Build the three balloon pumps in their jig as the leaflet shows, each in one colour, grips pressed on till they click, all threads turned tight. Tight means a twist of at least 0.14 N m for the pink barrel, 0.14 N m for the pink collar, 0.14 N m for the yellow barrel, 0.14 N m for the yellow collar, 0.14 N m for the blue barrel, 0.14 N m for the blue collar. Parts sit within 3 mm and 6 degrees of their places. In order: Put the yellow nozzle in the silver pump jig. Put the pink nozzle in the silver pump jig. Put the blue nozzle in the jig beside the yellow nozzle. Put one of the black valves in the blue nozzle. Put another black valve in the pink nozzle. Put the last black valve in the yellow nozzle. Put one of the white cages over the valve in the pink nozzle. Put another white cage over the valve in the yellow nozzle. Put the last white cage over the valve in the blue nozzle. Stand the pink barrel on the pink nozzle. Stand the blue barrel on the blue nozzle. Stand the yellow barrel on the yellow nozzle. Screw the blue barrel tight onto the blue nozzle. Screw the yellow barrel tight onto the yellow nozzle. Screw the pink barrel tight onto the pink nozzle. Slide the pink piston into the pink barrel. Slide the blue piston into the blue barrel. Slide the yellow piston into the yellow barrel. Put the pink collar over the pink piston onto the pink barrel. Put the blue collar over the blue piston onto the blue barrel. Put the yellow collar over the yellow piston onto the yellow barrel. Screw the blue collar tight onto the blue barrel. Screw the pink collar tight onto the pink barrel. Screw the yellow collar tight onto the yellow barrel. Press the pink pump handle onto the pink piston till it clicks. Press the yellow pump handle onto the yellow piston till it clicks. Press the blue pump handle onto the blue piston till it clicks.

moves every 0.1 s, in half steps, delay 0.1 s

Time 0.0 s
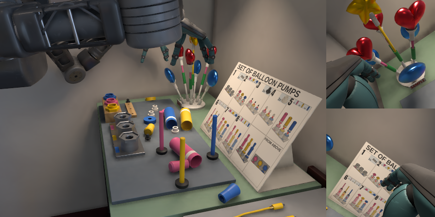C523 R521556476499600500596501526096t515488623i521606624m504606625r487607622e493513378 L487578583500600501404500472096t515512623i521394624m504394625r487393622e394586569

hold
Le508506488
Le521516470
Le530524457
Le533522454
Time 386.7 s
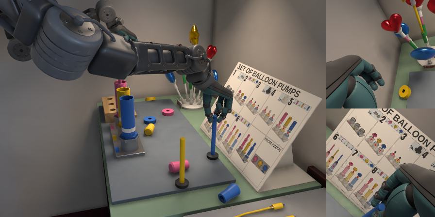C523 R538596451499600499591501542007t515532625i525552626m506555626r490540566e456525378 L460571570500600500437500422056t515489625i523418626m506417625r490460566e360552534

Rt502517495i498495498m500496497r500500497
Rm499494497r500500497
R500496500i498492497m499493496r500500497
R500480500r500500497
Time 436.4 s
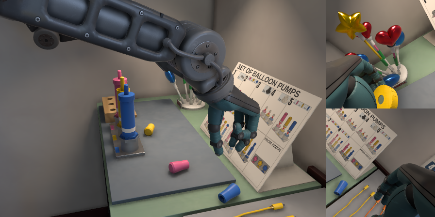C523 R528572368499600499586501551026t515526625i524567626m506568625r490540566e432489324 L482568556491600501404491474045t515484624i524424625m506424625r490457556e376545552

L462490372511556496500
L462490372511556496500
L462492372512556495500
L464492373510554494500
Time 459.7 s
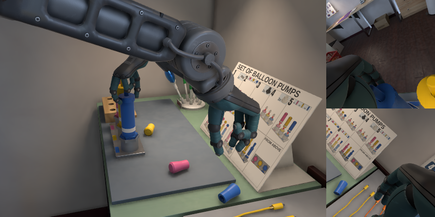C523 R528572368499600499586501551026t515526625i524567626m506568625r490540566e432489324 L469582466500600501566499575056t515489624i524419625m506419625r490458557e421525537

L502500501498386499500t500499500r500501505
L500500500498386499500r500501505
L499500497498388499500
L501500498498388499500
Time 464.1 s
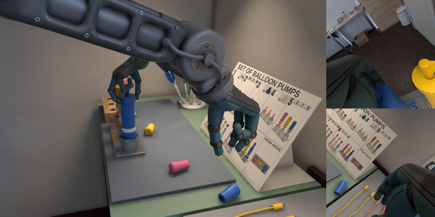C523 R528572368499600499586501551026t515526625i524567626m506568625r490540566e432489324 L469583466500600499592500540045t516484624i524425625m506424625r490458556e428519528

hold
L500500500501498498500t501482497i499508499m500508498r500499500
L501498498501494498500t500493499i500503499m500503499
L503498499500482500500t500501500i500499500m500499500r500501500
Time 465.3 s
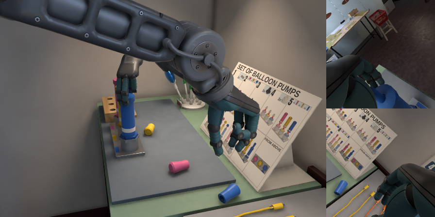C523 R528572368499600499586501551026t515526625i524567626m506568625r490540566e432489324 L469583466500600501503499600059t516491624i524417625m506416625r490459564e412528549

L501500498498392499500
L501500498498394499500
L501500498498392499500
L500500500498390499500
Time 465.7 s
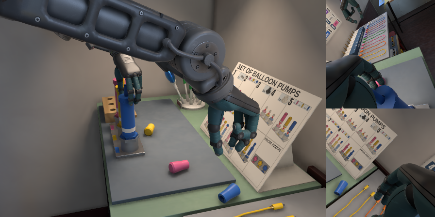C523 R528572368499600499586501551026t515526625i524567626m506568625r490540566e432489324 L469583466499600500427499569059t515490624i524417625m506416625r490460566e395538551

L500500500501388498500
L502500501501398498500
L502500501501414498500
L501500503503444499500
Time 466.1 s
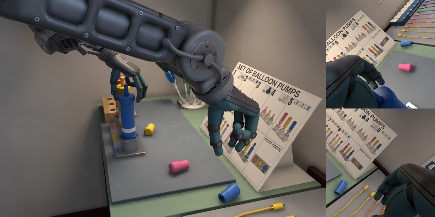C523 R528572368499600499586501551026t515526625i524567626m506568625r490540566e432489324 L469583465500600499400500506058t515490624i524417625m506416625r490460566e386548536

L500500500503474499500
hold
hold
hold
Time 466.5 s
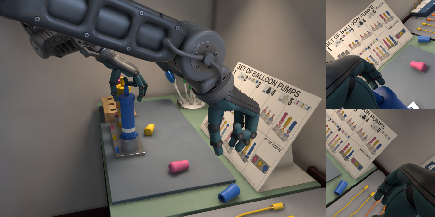C523 R528572368499600499586501551026t515526625i524567626m506568625r490540566e432489324 L469583466500600500400500495059t515490624i524417625m506416625r490460566e386549532

Lt500495500i499506500m500505500
hold
Lm500505500
Lt500496500i500505500m500505500
Lt500501500i500505500m500505500
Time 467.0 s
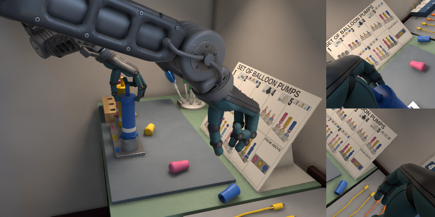C523 R528572368499600499586501551026t515526625i524567626m506568625r490540566e432489324 L469583465500600500400500495050t515486625i523422625m506421625r490460566e386549532

Li500501500m500502500
Lt501493499i500501500m500501499
Lt501483498i500503500m500504499r500500497
Lt502478497i499508499m500507498
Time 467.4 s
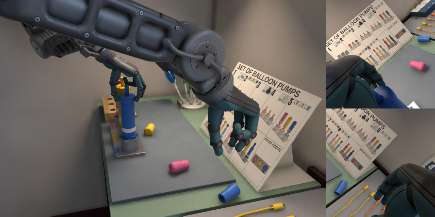C523 R528572368499600499586501551026t515526625i524567626m506568625r490540566e432489324 L469583465500600500400500495048t515487624i524424625m506424625r490460566e386549532

Lt501481497i499509498m500509498r500500497
L500500500500506500500t501481496i499512498m499512497r500500497
L500500500500524500500
L500500500500548500500m500511497r500500497
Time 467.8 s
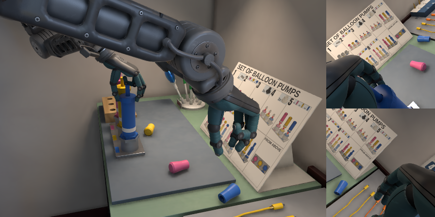C523 R528572368499600499586501551026t515526625i524567626m506568625r490540566e432489324 L469583465500600500400500496045t515484624i524424625m506423625r490460562e386549532

L500500500502578501500t501480496i499510498r500499497
L501502498500602500500
L500500500500612500500
L499500502500614500500m499509498r500499498
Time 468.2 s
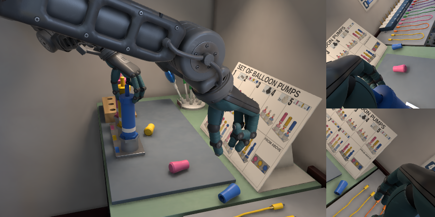C523 R528572368499600499586501551026t515526625i524567626m506568625r490540566e432489324 L469583465500600501410500544045t515485624i524425625m507424625r490459558e390544545

L500500500499612502500
L502500501499610502500
L502502501499610502500m500509498r500499499
L500502500499610502500
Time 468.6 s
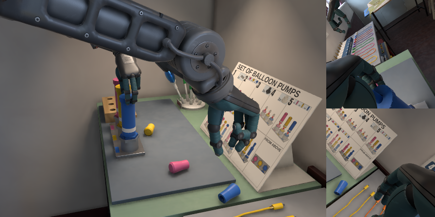C523 R528572368499600499586501551026t515526625i524567626m506568625r490540566e432489324 L469583466500600501475499597045t515484624i524425625m506424625r490458556e407529553

L498502499499612502500
L498502499500614500500
L498502499502614501500
L500500500502612501500
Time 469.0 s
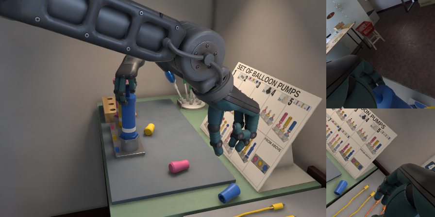C523 R528572368499600499586501551026t515526625i524567626m506568625r490540566e432489324 L469583465501600500550500587045t516484624i524425625m506424625r490457556e421523541

L500500500502598501500t499479497
L500500500502576501500
L499502502503544499500
L500502500503518499500
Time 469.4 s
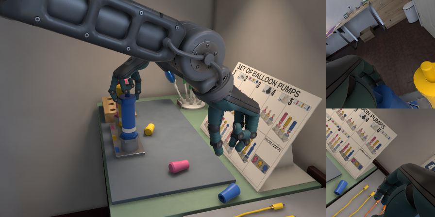C523 R528572368499600499586501551026t515526625i524567626m506568625r490540566e432489324 L469583465500600499589501546045t515484625i524425625m506424625r490457556e428518530

hold
hold
hold
L500500500500498500500t500489499i500505500m500505499
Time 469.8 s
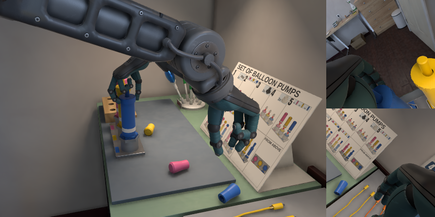C523 R528572368499600499586501551026t515526625i524567626m506568625r490540566e432489324 L469583465500600500592500539045t514484625i524425625m506424625r490457556e429517528

L500500500500494500500t501500500i500501500m500501500
L501500498501482498500t500502500i500498500m500498500
L501500498501464498500t500504500i500496500m500496500
L500500500500432500500t500506500i500492500m500493500r500501502
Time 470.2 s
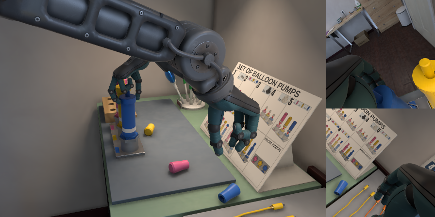C523 R528572368499600499586501551026t515526625i524567626m506568625r490540566e432489324 L469583465500600500588500547049t515487625i524424625m506422625r490457556e429518529

L502500501500404500500t500504500r500501505e451530578
L501502503500390500500t500501500r500501505
L500500500498386499500i500499500r500501506
L500500500498388499500r500501505
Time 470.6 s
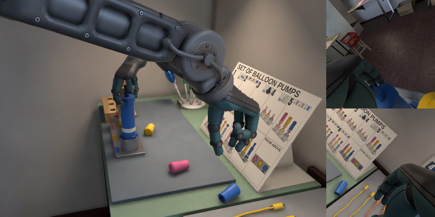C523 R528572368499600499586501551026t515526625i524567626m506568625r490540566e432489324 L469583465500600501532499595059t515490625i524416625m506416625r490459562e417525546

L500500500498390499500r500501504
L501500498498390499500e421546530
L501500498496390498500
L499500497498390499500r500500501e420560486
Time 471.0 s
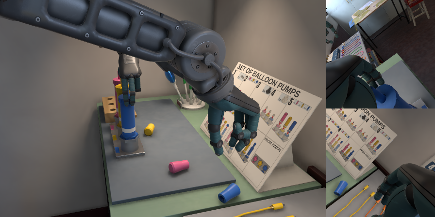C523 R528572368499600499586501551026t515526625i524567626m506568625r490540566e432489324 L469583465499600501457499591059t514490625i524416625m506416625r490460565e402534553

L500498500498390499500
L501500498500388500500
L502500501501388498500
L502500501501398498500
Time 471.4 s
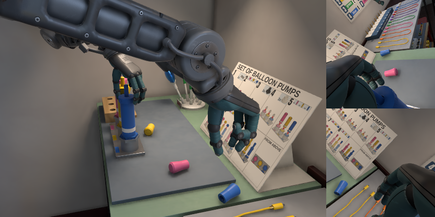C523 R528572368499600499586501551026t515526625i524567626m506568625r490540566e432489324 L469583465499600500407499536059t514490625i524416625m506416625r490460566e388545542

L502498501501414498500e480528428
L500500500503444499500
hold
L500502500502494501500
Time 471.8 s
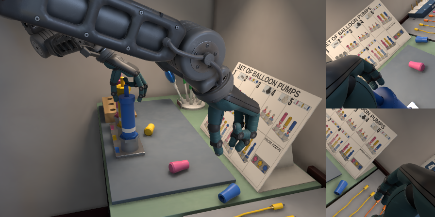C523 R528572368499600499586501551026t515526625i524567626m506568625r490540566e432488324 L469583465500600500400500495059t514490625i524416625m506416625r490460566e386549532

hold
L500500500500500500500
Lt501497499i500505500m500505500
hold
Lt500496500i500505500m500505500
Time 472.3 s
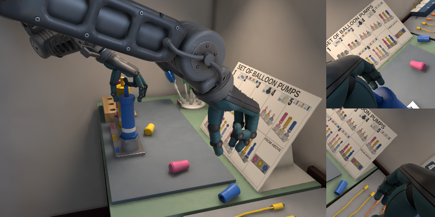C523 R528572368499600499586501551026t515526625i524567626m506568625r490540566e432488324 L469583465500600500400500495057t515490625i524418625m506417625r490460566e386549532

Lt500495500i500505500m500505500
Li500505500m500505500
Lt500501500i500505500m500502500
Lt500498500i499500500
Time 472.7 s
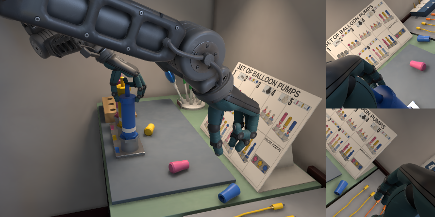C523 R528572368499600499586501551026t515526625i524567626m506568625r490540566e432488324 L469583465500600500400500495047t515486624i524425625m506424626r490460566e386549532

Lt501489499i499503500m500504499r500500498
Lt501481497i499506499m500507498r500500497
Lt501479496i499509498m500509497r500500497
L500500500500506500500t501481497r500500497
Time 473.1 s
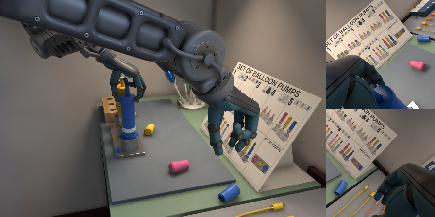C523 R528572368499600499586501551026t515526625i524567626m506568625r490540566e432488324 L469583465500600500400500495046t515485624i523425625m506424625r490459564e386549532

L500500500500524500500t501480496i499511498m500511497r500500497
L500500500500548500500r500500497
L500500500500576500500r500500497e527468573
L501500498500596500500
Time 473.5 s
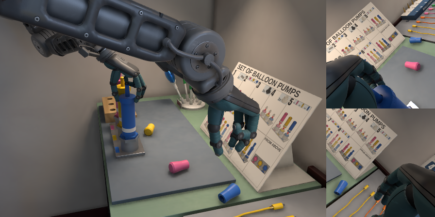C523 R528572368499600499586501551026t515526625i524567626m506568625r490540566e432488324 L469583465500600500401500517045t515484624i524425625m506424625r490459560e388546540

L502500501500606500500i499510499r500499497
L500500500500604500500
L500500500498588499500
L502500501498566499500r500499499
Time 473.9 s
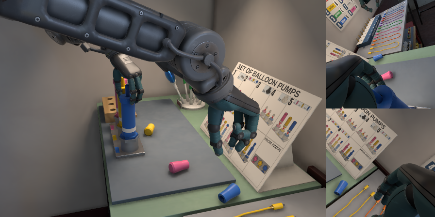C523 R528572368499600499586501551026t515526625i524567626m506568625r490540566e432488324 L469583465500600501430499572045t515485624i524426626m506424625r490459557e396538551

L500500500497536501500
hold
hold
L500500500500516500500
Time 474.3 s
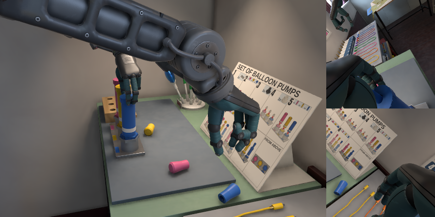C523 R528572368499600499586501551026t515526625i524567626m506568625r490540566e432488324 L469583465500600500454500589045t515484624i524425626m506424625r490458556e401533554

L501500498500532500500
L503500499500540500500
L501500498500540500500
L498502499500540500500
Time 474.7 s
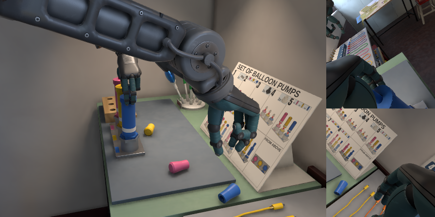C523 R528572368499600499586501551026t515526625i524567626m506568625r490540566e432488324 L469583465500600500474500597045t515484624i524425626m506424625r490458556e406530553

L500500500500540500500
L500500500500540500500
L500500500500540500500
L500500500500540500500t499480497r499499499
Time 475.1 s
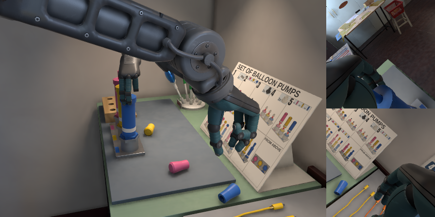C523 R528572368499600499586501551026t515526625i524567626m506568625r490540566e432488324 L469583465500600500498500600045t516484624i524425626m506424625r490458556e410528552

L500500500500540500500
L500500500501540498500
L500500500501540498500
L500502500500540500500t496479496i500510498
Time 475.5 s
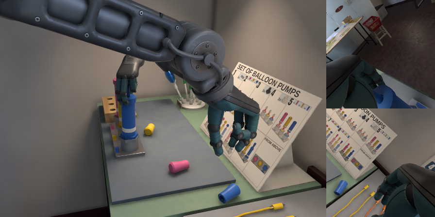C523 R528572368499600499586501551026t515526625i524567626m506568625r490540566e432488324 L469583465500600500525500597045t517485624i523425626m506425625r489457555e415526547

L500502500502538501500
L500500500502530501500
L500500500500522500500
L500500500500494500500t494479496m500509498
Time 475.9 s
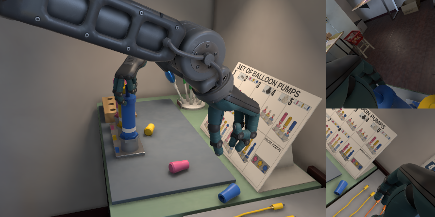C523 R528572368499600499586501551026t515526625i524567626m506568625r490540566e432488324 L469583465500600500550500587044t518485624i524425625m506425625r489457555e420524542

hold
hold
hold
hold
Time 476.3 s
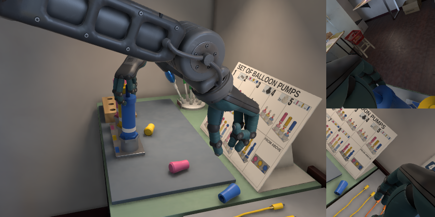C523 R528572368499600499586501551026t515526625i524567626m506568625r490540566e432488324 L469583465500600500546500589044t515484624i524426625m506424626r489457555e419524543

hold
Rt500491500i500509500m500509500 Lt498488498i500506499m500506498
Rt500481500i500519500m500519500 Lt500498500i500501500m500501500
Lt500502500i500498500m500498500
Lt500503500i500496500m500496500
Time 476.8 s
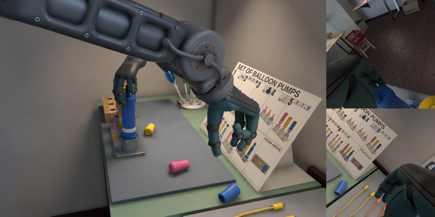C523 R528572368499600499586501551044t515518625i524577626m506577626r490540566e432488324 L469583465500600500546500589046t515485624i524425625m506424626r489457555e419525543

Lt499507500i500491500m500492500r500501502
Li500492500m500492500r500501505
Rt500499500 Lt500503500i499495500m500496500
Lr501501505
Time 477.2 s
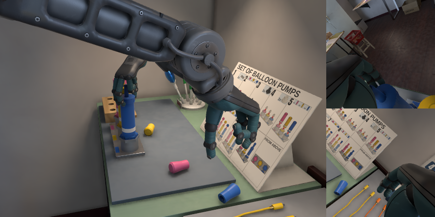C523 R528572368499600499586501551064t515507624i524586626m506587625r490540566e432488324 L469583465500600500546500589060t515492625i524417626m506416626r489458558e419524543

L500490500t500499500r501501505
L500466500r500501504
L503438499496496498500r500501503
L510414498490488497500r500501502
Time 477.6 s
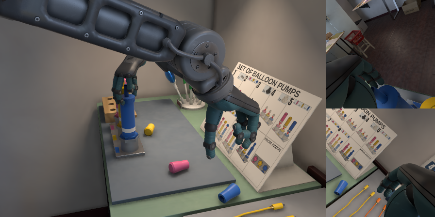C523 R528572368499600499586501551065t515507625i524586626m506587625r490540566e432488324 L469580465500600500546500589061t515492625i523416626m506415626r490459564e419524543

L517408497481478493500
L528418493470466488500
L533436492462456482500
L537444489460452478500e447524541
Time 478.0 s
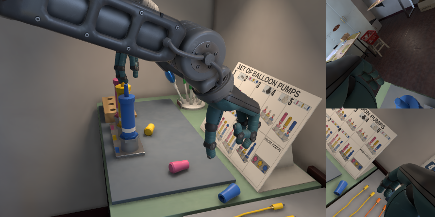C523 R529572368499600499586501551065t515507625i524586626m506587625r490540566e432488324 L473563464506599488533509594061t515491625i523416626m506415626r490460566e417523550

R496500509500496500500 L537446489462452473500
R486498529500482500500 L537446487464452469500
R472496553500468500500 L536448486467450468500
R461496576500454500500 L534448485470450465500
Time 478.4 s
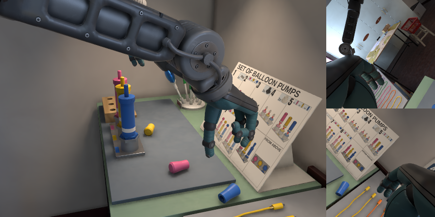C523 R527572370499600499583501555065t515507625i524586626m506587625r490540566e432489324 L482551461531590470505531595061t515491625i523416626m506415626r490460566e406528557

R452494594500444500500 L534448485474452463500
R447492605500436500500 L530450488478454463500
R442492610500432500500 L521460502485452466500e428576429
R441492612500432500500 L506476534495446478500e403582415
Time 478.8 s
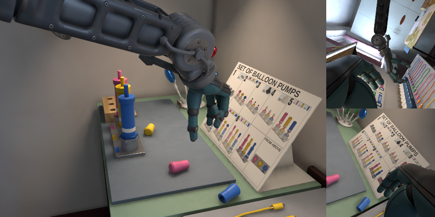C523 R517570391500600499552501585065t515507625i524586626m506587625r490540566e435493327 L490539458565571471482551584061t515491625i523416626m506415626r490460566e392540550

R440492613500432500500 L489496573504442491500e387572416
R442494614500432500500 L477512607510440503500
R442494614500432500500 L470522621512440512500
R443492612500432500500e548538557 L468526625510440516500
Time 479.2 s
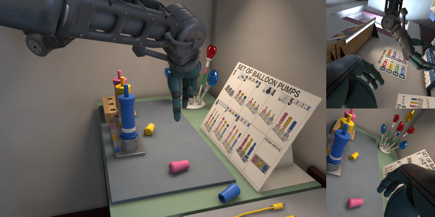C523 R507569411501600499513501599065t515507625i524586626m506587625r490540566e440498332 L489537471575566496459551575061t515491625i523416626m506415626r490460566e376550539

R444492611500432500500e553536566 L468524625509440518500
R444492611500434500500e554536575 L468526625508442520500
R443492612500434500500e554536586 L468526625506442519500e464502482
R442492614500432500500e555530598 L468526625506442521500e477500493
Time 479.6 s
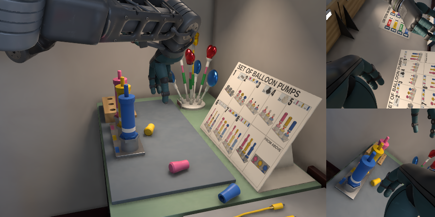C523 R494568437501600499460501592065t515507625i524586626m506587625r490540566e453508350 L481543500559574531424540551061t515491625i523416626m506415626r490460566e359554529

R442492614500432500500 L469524627504442520500e491498505
R443492612500432500500 L468526625501442521500e501498507
R444492611500434500500 L469524627499442520500e510500503
R443492612500432500500 L470524630498442521500e517502493
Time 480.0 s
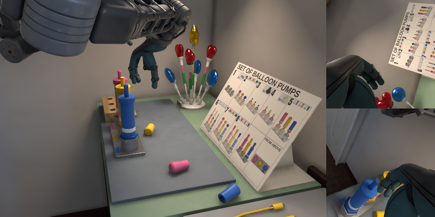C523 R483566457501600500426501567065t515507625i524586626m506587625r490540566e461512366 L474547523537579549407530522061t515491625i523416626m506415626r490460566e357553530

R441492612498432499500 L468528625495444520500e519500502
R440492613498432499500 L458536618491446518500e508498506
R443492612500434500500 L445550600484454514500
R445492604500438500500 L425572563476470508500
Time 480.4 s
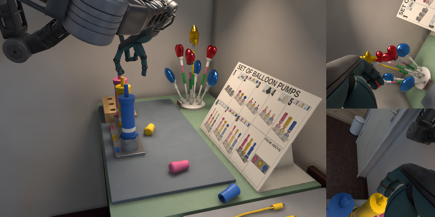C523 R472565480501600500403501525065t515507625i524586626m506587625r490540566e467512395 L467552549506584555403518484061t515491625i523416626m506415626r490460566e359553531

R451494592500444500500 L410588530470482503500
R454496580498452499500e480466619 L402594514469490500500
R465500563498460499500e482458596 L404594509468492498500
R478506545501472498500e486462569 L405594507469492496500
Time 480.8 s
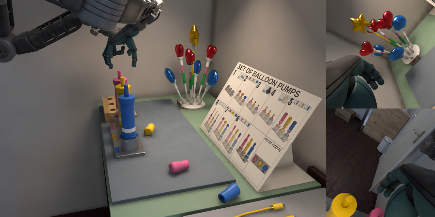C523 R461564500500600501401500485065t515507625i524586626m506587625r490540566e464508423 L449568557496593538406509466061t515491625i523416626m506415626r490460566e342551527

R487512527500484500500e489476541 L406592505469492496500
R495510511500494500500e495488520 L411588505470494494500
L419580507473494496500
L430568506478494496500
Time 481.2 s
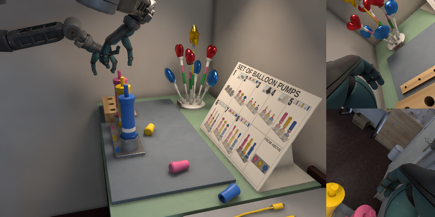C523 R458565506500600500404500471065t515507625i524586626m506587625r490540566e462502433 L431587557497599516408504460061t515491625i523416626m506415626r490460566e321543523

R500500500 L445556504482496496500
L458542504486496497500
L471528504489498499500
L486514502
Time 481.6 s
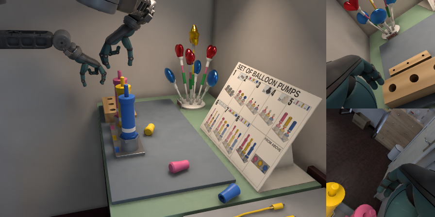C523 R458565507500600501404500471065t515507625i524586626m506587625r490540566e462502433 L418599558500600501410500456061t515491625i523416626m506415626r490460566e310535523

hold
hold
hold
R500518500t500501500m500499500
R500536500t501506500i499497500m500497500r500500499
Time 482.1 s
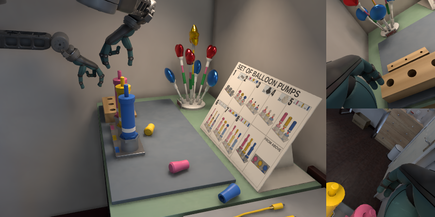C523 R458565506500600501404500471065t515507625i524586626m506587625r490540566e462502433 L417601558500600500410500457061t515491625i523416626m506415626r490460566e309535523

R498548499t500502500i500499500m500499500r500501500
R500548500499500502500t500508500i500496500m500496500r500500499
R500544500t500499500i500500499m500499500r500500501
R500538500i500501500m500501500
